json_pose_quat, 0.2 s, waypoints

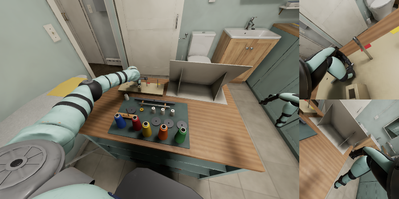R 488 -292 233, 0 0 -100, 99 15 0, 81, tips 13 -10 103, 18 89 104, 3 90 105. L 700 358 28, 3 -7 -100, -90 -44 1, 0, tips 15 -31 90, 16 -45 92, 5 -38 55. Base. Camera 143 30 558, 61 27 -74, 36 -93 -5
{"right": {"position": [0.488, -0.292, 0.233], "rotation": [0.001, 0.650, 0.760, 0.001], "gripper": 0.081, "thumb": [0.013, -0.010, 0.103], "index": [0.018, 0.089, 0.104], "middle": [0.003, 0.090, 0.105]}, "left": {"position": [0.700, 0.358, 0.028], "rotation": [0.021, 0.848, -0.528, 0.028], "gripper": 0.000, "thumb": [0.015, -0.031, 0.090], "index": [0.016, -0.045, 0.092], "middle": [0.005, -0.038, 0.055]}, "base": [0.000, 0.000, 0.000]}

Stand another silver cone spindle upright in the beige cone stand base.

{"left": {"position": [0.700, 0.359, 0.036], "rotation": [0.041, 0.846, -0.527, 0.062], "thumb": [0.016, -0.034, 0.089], "index": [0.017, -0.042, 0.090], "middle": [0.005, -0.038, 0.054]}}
